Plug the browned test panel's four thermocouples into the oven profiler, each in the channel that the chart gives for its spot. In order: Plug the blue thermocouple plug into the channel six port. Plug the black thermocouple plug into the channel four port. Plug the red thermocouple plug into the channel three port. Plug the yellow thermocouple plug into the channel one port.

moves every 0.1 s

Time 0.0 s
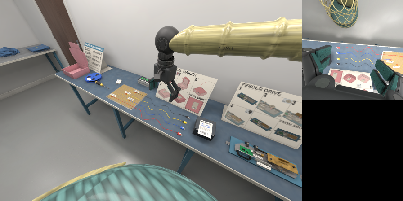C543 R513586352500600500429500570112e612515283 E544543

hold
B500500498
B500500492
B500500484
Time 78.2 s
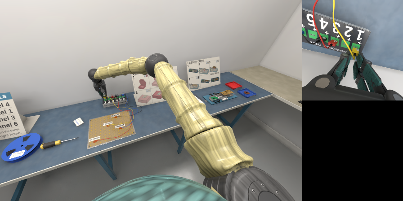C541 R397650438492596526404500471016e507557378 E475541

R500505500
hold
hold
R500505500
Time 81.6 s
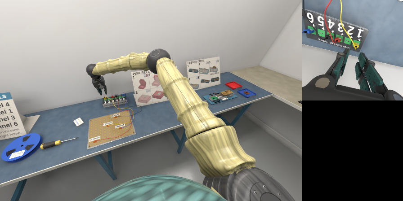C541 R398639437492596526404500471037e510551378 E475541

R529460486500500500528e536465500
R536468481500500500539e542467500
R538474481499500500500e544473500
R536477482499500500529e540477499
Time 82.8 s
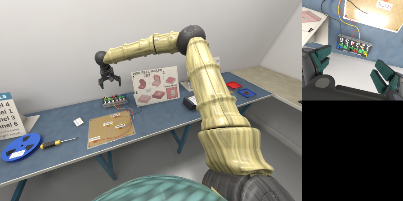C541 R424616425492596526404500471112e541530376 E475541

hold
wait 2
R500500499
R499500499
hold
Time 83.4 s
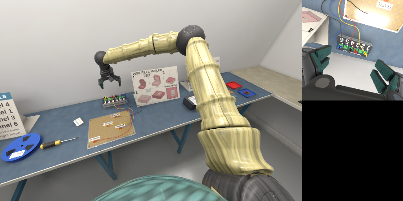C541 R424616425492596526404500471112e540530376 E475541

R500499500
hold
hold
hold
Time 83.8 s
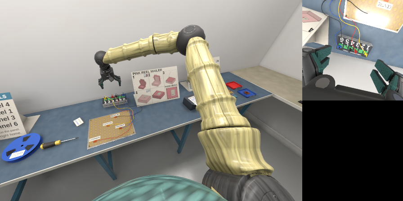C541 R424616425492596526404500471112e540530376 E475541

hold
hold
hold
hold
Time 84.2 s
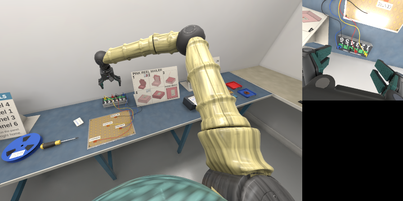C541 R424616425492596526404500471112e541530376 E475541

done
